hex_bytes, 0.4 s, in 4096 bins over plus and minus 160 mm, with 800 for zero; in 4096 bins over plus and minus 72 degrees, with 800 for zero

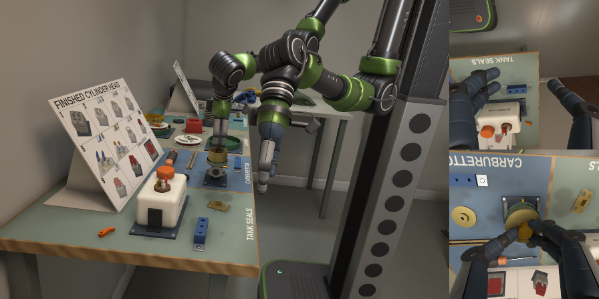R 8 307 889, 0 100 -8, 6 -8 -99, 12, tips 0 -15 144, 12 14 146, -12 13 145. L 102 250 550, 0 100 0, -22 0 -97, 68, tips 0 43 145, 12 -42 147, -12 -42 147. Base. Camera 426, 3 34 94, 100 -9 0

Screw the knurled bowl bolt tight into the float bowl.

8198008017FF79ED55FFF80080080080080E80980081380A800800800800800800744800800800800800800800800800800800800
